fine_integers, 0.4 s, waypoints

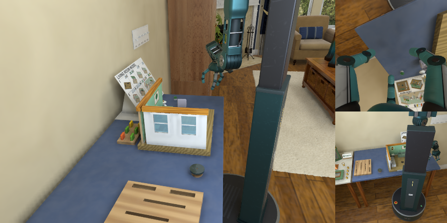R 267 -255 120, 22 6 -97, 51 84 17, 90, tips 0 -50 153, 48 28 153, -48 27 153. Base. Camera -231 1077 631, 48 -76 -44, -86 -51 -5
26725,-25501,12014,8160,28267,1741,9020,0,-4987,15253,4803,2773,15260,-4753,2744,15260,0,0,0

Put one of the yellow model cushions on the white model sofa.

26697,-25384,12061,8157,28212,1842,9053,0,-5084,15281,4747,2798,15260,-4741,2695,15259,6274,544,1807
